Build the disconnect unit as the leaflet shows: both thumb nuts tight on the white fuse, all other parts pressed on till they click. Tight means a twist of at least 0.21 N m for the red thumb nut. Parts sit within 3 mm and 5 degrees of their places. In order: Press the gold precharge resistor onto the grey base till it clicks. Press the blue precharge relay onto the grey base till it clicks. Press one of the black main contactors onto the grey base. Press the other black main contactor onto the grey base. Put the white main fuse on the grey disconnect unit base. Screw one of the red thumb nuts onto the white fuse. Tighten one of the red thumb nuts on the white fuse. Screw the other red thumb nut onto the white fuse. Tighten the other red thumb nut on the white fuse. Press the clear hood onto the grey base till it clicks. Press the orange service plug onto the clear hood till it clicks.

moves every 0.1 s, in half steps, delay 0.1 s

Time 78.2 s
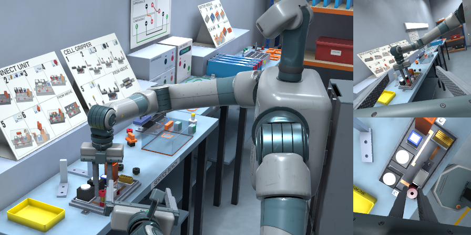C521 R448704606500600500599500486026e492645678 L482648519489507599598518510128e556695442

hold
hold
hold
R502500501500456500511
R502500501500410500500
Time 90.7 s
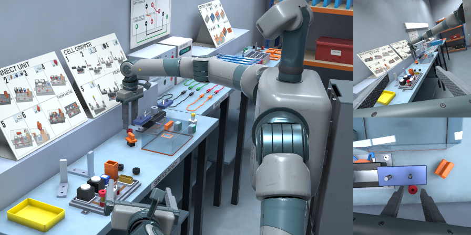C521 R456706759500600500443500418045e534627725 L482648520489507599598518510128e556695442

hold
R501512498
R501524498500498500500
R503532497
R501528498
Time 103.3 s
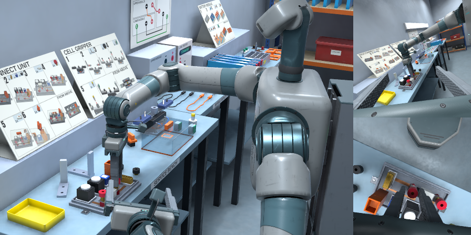C521 R456703626500600500507500400037e501628698 L482648519489507599598518510128e556695442

R502498501500372500500
R502498501501410502500
R502498501501452502500
hold
hold
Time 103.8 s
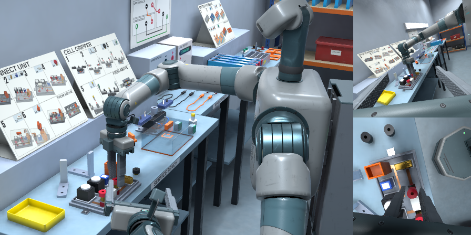C521 R457703626500600500570500429037e501627698 L482648519489507599598518510128e556695442

hold
R501498502500546500463
R501498502500592500500
R502500499500626500500e499508498
R501500502500636500500
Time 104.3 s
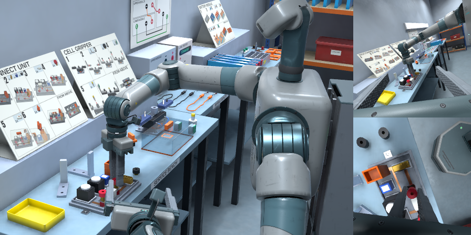C521 R457703626500600500545500411027e501628698 L482648519489507599598518510128e556695442

R501500502500638500500
R501500502500638500500
R499500504498638501500
R499500504498638501500
R499500504498638501500
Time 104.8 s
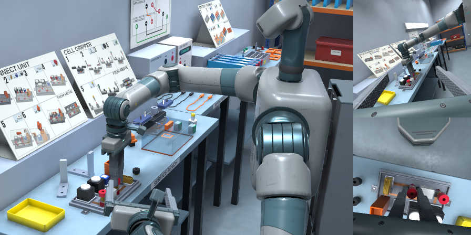C521 R457703625500600500447500415027e501631698 L482648519489507599598518510128e556695442

R499500504500638500500
R501500504500638500500
R502500506501638502500e502510499
R502500506501638502500
R502500506500638500500
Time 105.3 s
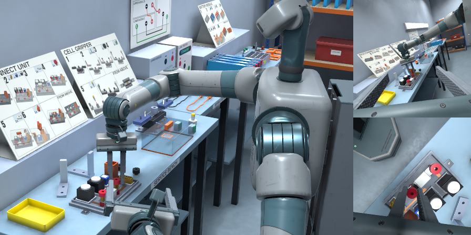C521 R456703625500600500400500502027e502634698 L482648519489507599598518510128e556695442

R502500506500638500500
R504500505500638500500
R504500505500638500500
R504500505500638500500
R504500505500638500500
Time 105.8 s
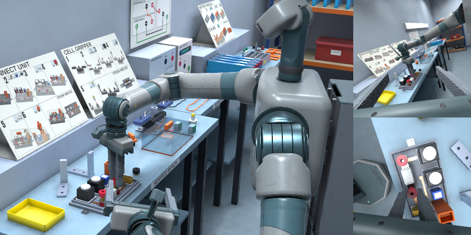C521 R456703625500600500450500587027e503639697 L482648519489507599598518510128e556695442

R505500505500636500500
R505500503500636500500
R505500503500638500500
R505500503500638500500
R505500503500638500500e502520493
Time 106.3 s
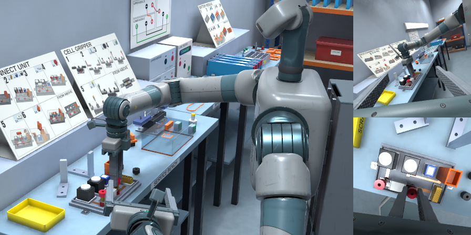C521 R456703626499600500549500587027e504644696 L482648519489507599598518510128e556695442

R505500503500638500500
R504500501500638500500
R504500501498636501500
R502500501498628501500
R502500501498590501500
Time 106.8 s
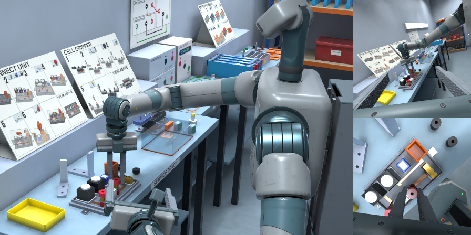C521 R456703626500600500600500503027e505649695 L482648519489507599598518510128e556695442

R502500501500548500500
hold
hold
hold
R502500501500454500511
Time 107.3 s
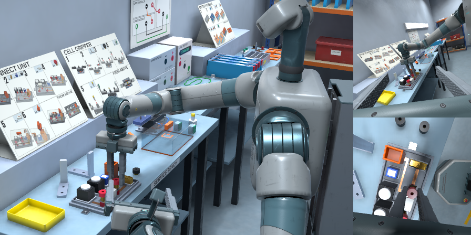C521 R457703626500600500596500473027e505650694 L482648519489507599598518510128e556695442

R502500501500408500500
R502500501500374500500
R500498500500366500500
R502496501500364500500
R502498501500364500500e494470508
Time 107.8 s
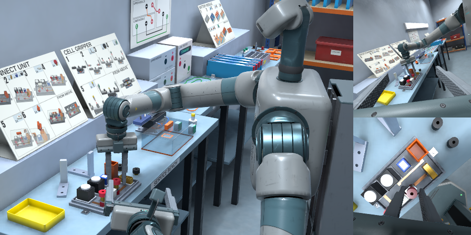C521 R457704626500600500590500545038e504646695 L482648519489507599598518510128e556695442

R502498501500364500500
R502498501498364501500
R502498501498364501500
R502498501500364500500
R502498499500364500500
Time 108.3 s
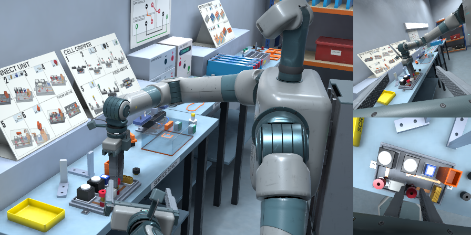C521 R457703626500600500518500598038e503641697 L482648519489507599598518510128e556695442

R502498499500364500500
R500498500500364500500
R501498502500364500500
R502498501500364500500
R502498501500364500500e497478503
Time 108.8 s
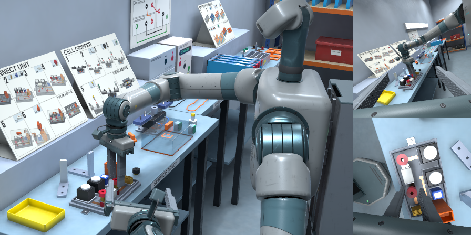C521 R456703626500600500419500558038e502637697 L482648519489507599598518510128e556695442

R502498501500364500500
R502498501500364500500
R502498501500364500500
R502498501500364500500
R502498501500364500500
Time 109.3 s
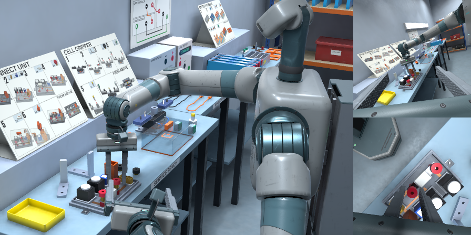C521 R456703626500600500408500461038e502632698 L482648519489507599598518510128e556695442

R502498501500364500500
R502498501500364500500
R502498501500364500500e496482499
R502498501500364500500
R501498502500364500500
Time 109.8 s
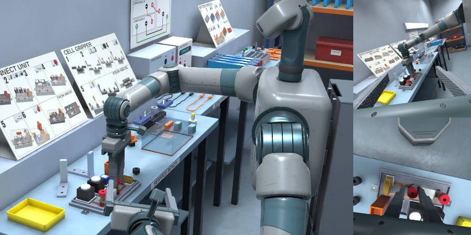C521 R457703626500600500486500401038e501629698 L482648519489507599598518510128e556695442

R502498501502364499500
R502498499500372500500
R502498499500410500500
R502498501500452500500
hold
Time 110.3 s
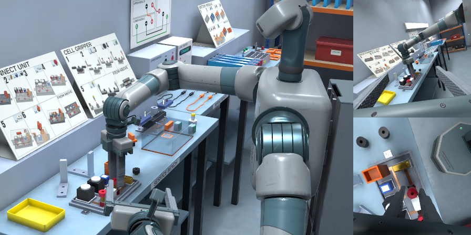C521 R457703626500600500568500426038e501627698 L482648519489507599598518510128e556695442

hold
hold
R500498500501546502463
R502498499501592502500e499506498
R502500501500626500500
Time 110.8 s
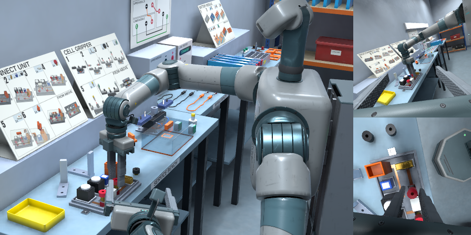C521 R457703626500600500560500420027e501627698 L482648519489507599598518510128e556695442

R501500502498636501500
R501500502500636500500
R501500502500636500500
R501500504500636500500e502512499
R501500504501636502500
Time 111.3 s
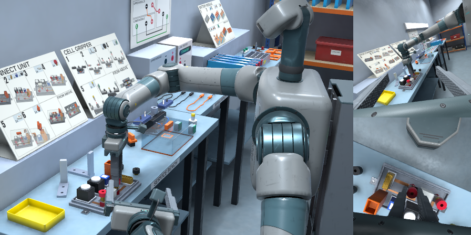C521 R457703626500600500475500403027e501630698 L482648519489507599598518510128e556695442

R501500504501636502500
R501500504500638500500
R501500504500638500500
R501500504500636500500
R501500504501636502500
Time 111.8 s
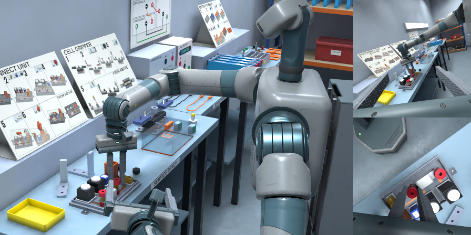C521 R456703625500600500402500482027e502634698 L482648519489507599598518510128e556695442

R501500504501636502500
R504500505500636500500e504514501
R504500505500636500500
R504500505500636500500
R503500503500638500500
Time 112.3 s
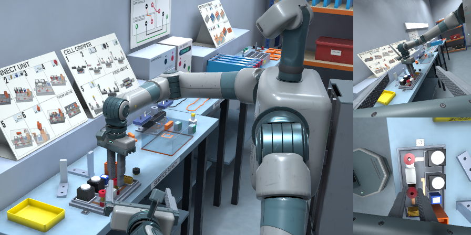C521 R456703625500600500434500575027e502637697 L482648519489507599598518510128e556695442

R503500503500638500500
R503500503500636500500
R503500503500636500500
R503500503500636500500
R503500503500636500500
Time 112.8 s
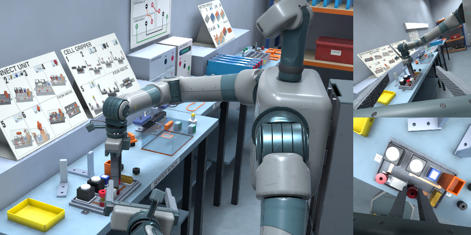C521 R456703626500600500520500598027e503642697 L482648519489507599598518510128e556695442

R503500503500636500500
R503500503500636500500e503520495
R502500501500636500500
R502500501500636500500
R502500501500630500500
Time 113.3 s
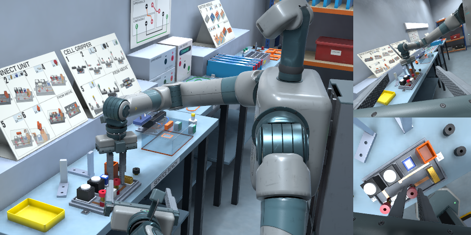C521 R456703626500600500597500524027e504648695 L482648519489507599598518510128e556695442

R502500501500592500500
hold
hold
hold
hold
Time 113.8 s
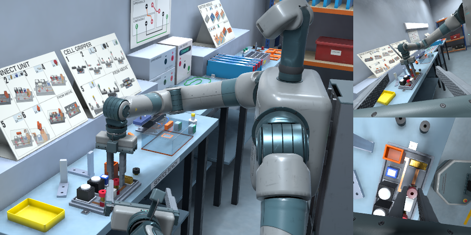C521 R457703626500600500596500474027e505650694 L482648519489507599598518510128e556695442

R502500501500454500510
R502500501500410500500
R502498501500376500500
R502498501500366500500
R502498501500364500500
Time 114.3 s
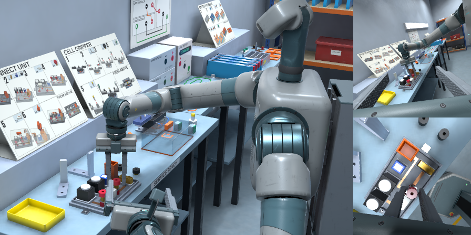C521 R456704626500600500599500515037e504648695 L482648519489507599598518510128e556695442

R501498502500364500500
R502498501500364500500
R502498501498364501500e496470507
R502498501498364501500
R502498501498364501500
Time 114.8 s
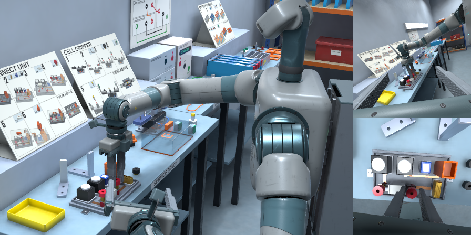C521 R457704626500600500528500596037e503641697 L482648519489507599598518510128e556695442

R502498499500364500500
R502498499500364500500
R500498500500364500500
R502498501500364500500
R502498501500364500500
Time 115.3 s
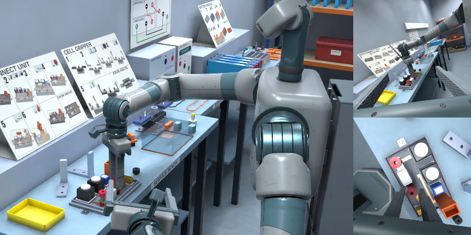C521 R456704626500600500433500574037e502637697 L482648519489507599598518510128e556695442

R502498501500364500500
R502498501500364500500
R502498501500364500500
R502498501500364500500e497478503
R502498501500364500500
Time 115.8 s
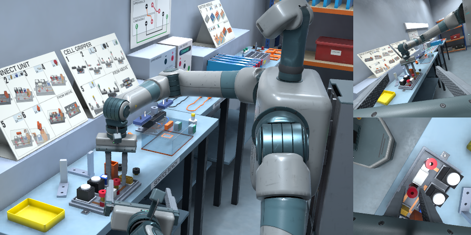C521 R456704626500600500402500480037e502633698 L482648519489507599598518510128e556695442

R502498501500364500500
R502498501500364500500
R502498501500364500500
R502498501500364500500
R502498501500364500500
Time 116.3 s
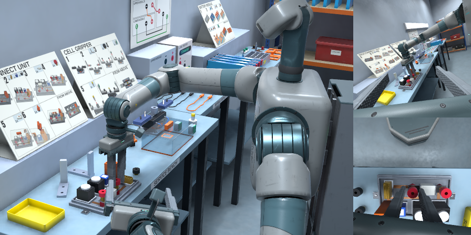C521 R457704626500600500466500406037e501630698 L482648519489507599598518510128e556695442

R501498502500364500500
R501498502500364500500e495482497
R502498499500370500500
R502498499500408500500
R502498501
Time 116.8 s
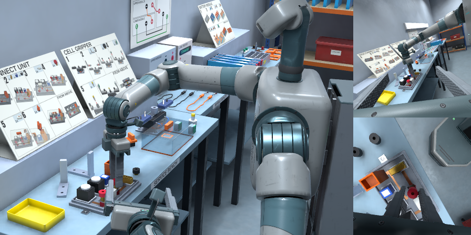C521 R456704626500600500561500421037e501626698 L482648519489507599598518510128e556695442

hold
hold
hold
R502498501501546502463
R502498501500592500500
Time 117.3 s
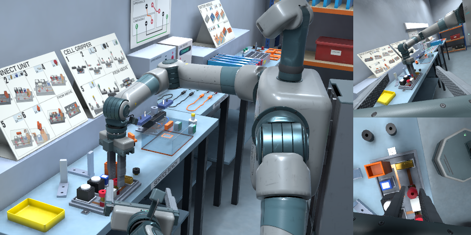C521 R456704626500600500569500428037e501626698 L482648519489507599598518510128e556695442

R502500501500624500500
R501500502500634500500
R501500502500636500500
R501500502500638500500e499508498
R501500504500638500500
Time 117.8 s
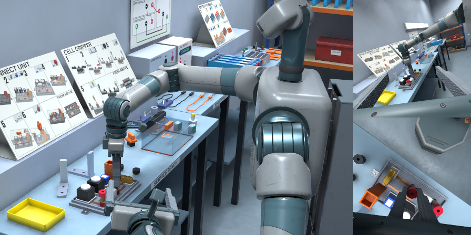C521 R457704626500600500485500401027e501630698 L482648519489507599598518510128e556695442

R501500504500636500500
R501500504500636500500
R501500504500636500500
R501500504500638500500
R501500504500638500500
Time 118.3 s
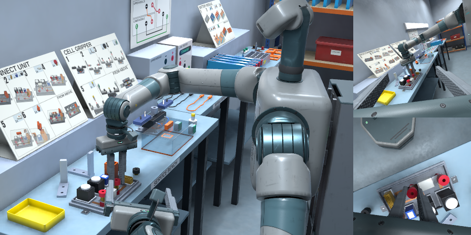C521 R457704625500600500408500462027e501633698 L482648519489507599598518510128e556695442

R501500504500638500500
R502500506500636500500
R504500505500636500500
R504500505498636501500
R504500505498638501500
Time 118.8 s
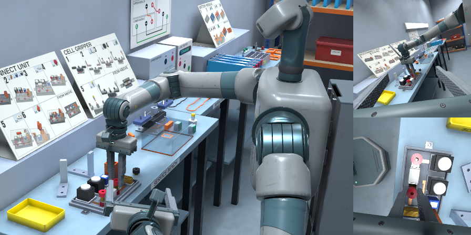C521 R456704625500600500420500560027e502637697 L482648519489507599598518510128e556695442

R503500503500638500500e504516499
R503500503500638500500
R503500503500636500500
R503500503500636500500
R503500503498636501500
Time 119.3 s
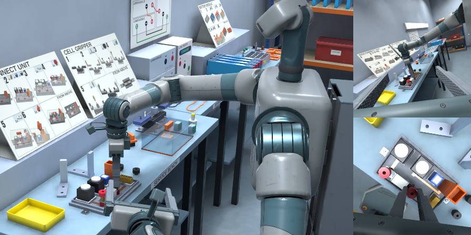C521 R456704626499600500510500600027e503641697 L482648519489507599598518510128e556695442

R503500503498636501500
R503500503498636501500
R503500503498636501500
R502500501500636500500e502522493
R502500501500636500500
